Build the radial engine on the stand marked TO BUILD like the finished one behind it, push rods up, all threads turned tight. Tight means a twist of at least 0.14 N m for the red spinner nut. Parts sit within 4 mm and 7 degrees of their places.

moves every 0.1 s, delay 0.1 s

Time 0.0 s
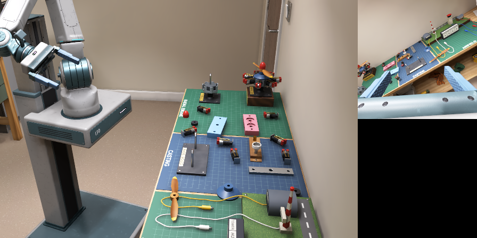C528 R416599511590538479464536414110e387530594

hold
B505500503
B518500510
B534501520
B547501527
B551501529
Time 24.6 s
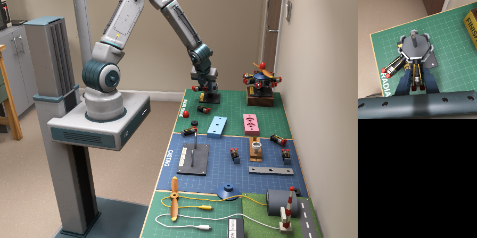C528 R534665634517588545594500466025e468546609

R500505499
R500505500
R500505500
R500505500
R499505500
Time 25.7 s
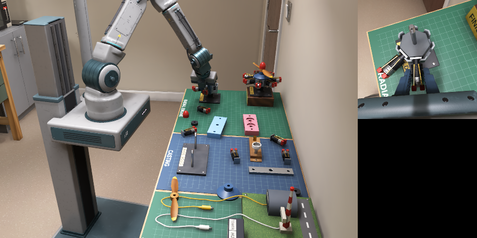C528 R534669634517587546594500466025e470548610

hold
hold
R500494499
R500485499
R502473497500499500500
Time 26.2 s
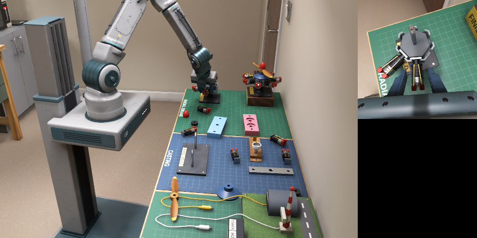C528 R534668634517587545594500466043e470547610

R505464493498497501500
R513464483496495501500e488489491
R521472471492491502500
R526484461490488503500
R529494456488487503500
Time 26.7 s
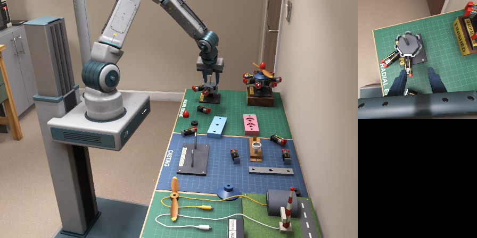C528 R540652625511591539597499476043e465542605

R530499455488487503500
R530500455488486502500
R531501455488486501497
R531501455488487500500e527520501
R530500455488487499500e525520500
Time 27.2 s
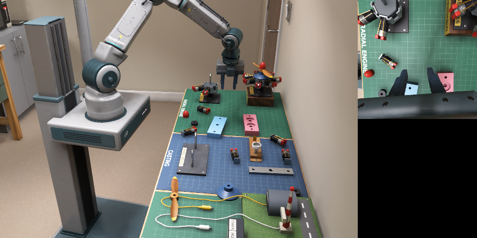C528 R555651604500598522600500498040e479550605

R530500455488486499500
R530500454487486498500
R531500454487487497500
R531500455488487497500
R530500455488486497500
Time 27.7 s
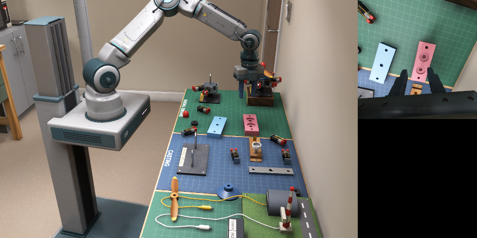C528 R573651578501600497597500524040e492560603

R530501455488486496500
R531500455488486495500
R531500455489487494497
R531501455489487493497
R529505458490487493500e514515488
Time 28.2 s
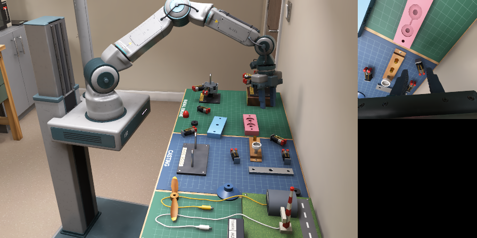C528 R589651555512597478588500548037e502568596

R526515463491488494500
R519524472493491496500
R511531483496495497500
R505531492498498498500
R502526497
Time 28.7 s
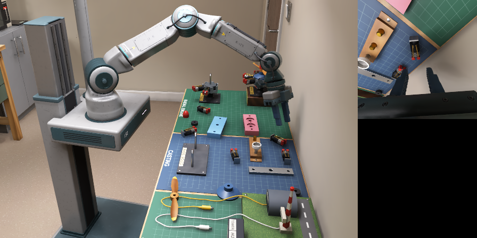C528 R599662540523592469579500561037e509577591

R500516500
hold
R499501501
hold
hold
R500509499
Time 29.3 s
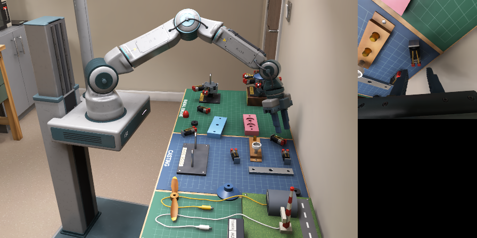C528 R600668540524592469579500561037e511580591

R499519499
R499525498
R500523499
R500520499
R500516500
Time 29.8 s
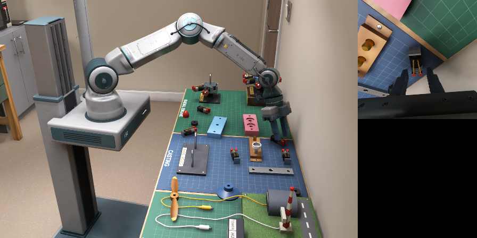C528 R599676539524592469579500561037e513585590

R499509500
hold
hold
R500500500500500500463
hold
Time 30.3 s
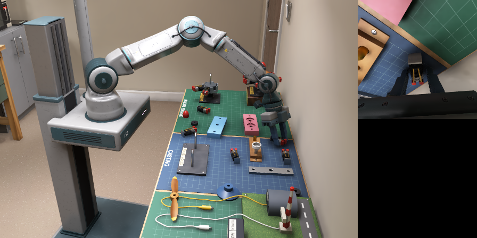C528 R599681539524592469579500561037e514587590

hold
hold
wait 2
R500489500
R500477500
R499463502
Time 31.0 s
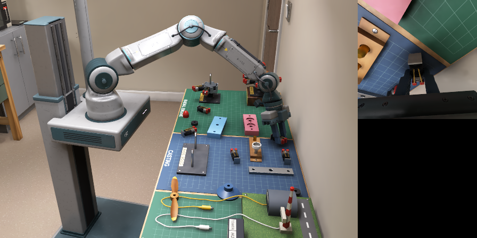C528 R600678539524592469579500561025e514586590

R498456505500499500500
R496451512500497500500
R492452520500496500500e480472514
R488459531500494500500
R485468541500492500500
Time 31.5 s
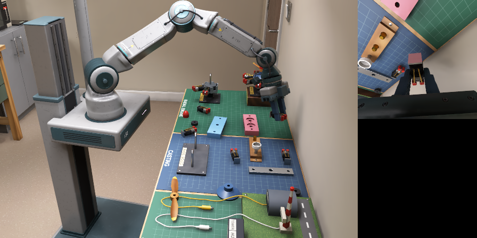C528 R597655545526592470576500565025e506573593

R483480547500490501500
R481489550500489501500
R481496552500489500500
R481498553500489500500
R480500553500489500500
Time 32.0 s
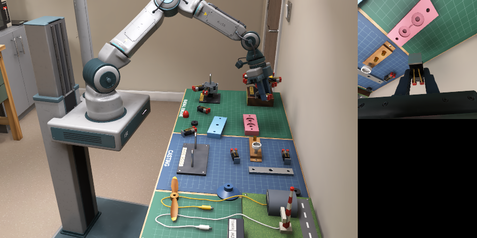C528 R587647571531592475563500578025e491561604

R480500552500489500500
R480500552500489500500
R480500553500488501500e477493518
R480500553500488501500
R481500553500489500500
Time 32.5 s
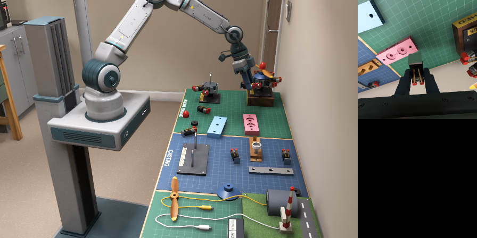C528 R577647595534592481547500588025e478555613

R481500552500489500500
R481500552501489500500
R480499553501489500500
R480500552500489500500
R480502552500489500500
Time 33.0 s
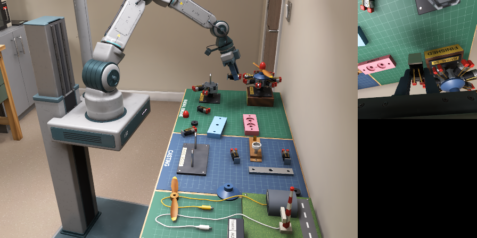C528 R566647626538592490527500596025e467552620

R482506549500489500500
R486515537500492500500
R491525525500495500500
R496527512
R498521504501499500500
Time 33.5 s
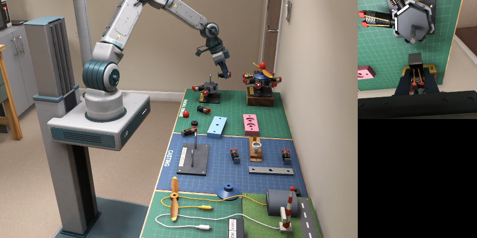C528 R558655645539592495513500599025e462555626

R499511499
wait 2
R500500500
hold
R499501499
R498503498499501500500
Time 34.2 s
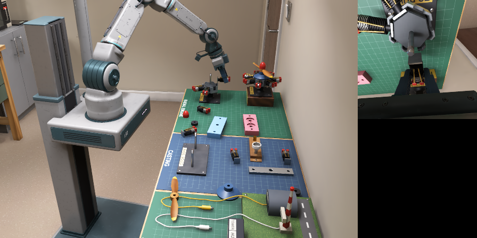C528 R558659646539592496512500599025e464557627

R498504498
R499504499
R499504499
R499505499
R500506500
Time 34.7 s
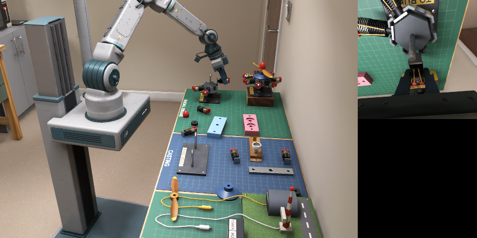C528 R557661645539592494513500599025e464558628

R501505500
R500505500
R500504500e499504504
R500505500
R500505500
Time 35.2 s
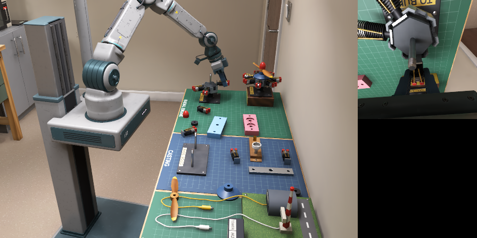C528 R557664645539592494513500599025e464560630

R500505499
R500505499
R500505500
R500506500
R500505500
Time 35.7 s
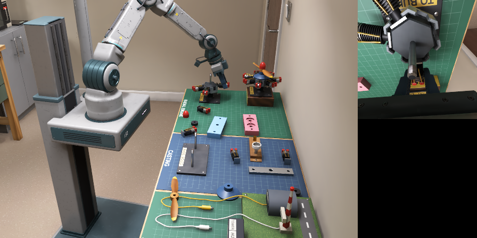C528 R557667645539592494513500599025e465561631

R500504500
R500502500
hold
hold
R500500500500500500518
hold
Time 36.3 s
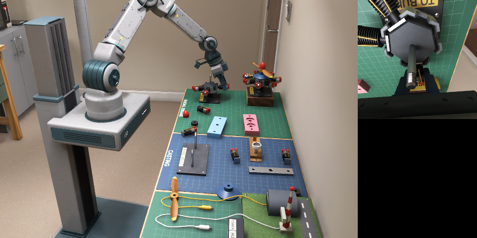C528 R557669645539592494513500599025e466562631

hold
hold
R500494499
R500484499
R501473494500498501500
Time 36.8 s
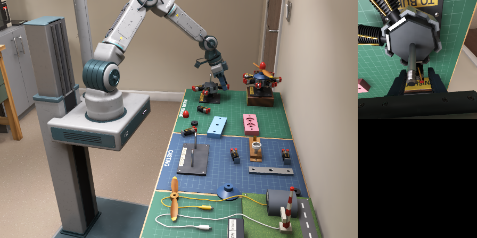C528 R557667645539592494513501599043e465562631

R504466484500494503500
R509471471500490506500
R512484460499486508500
R514495455499484509500
R514499453499483510500
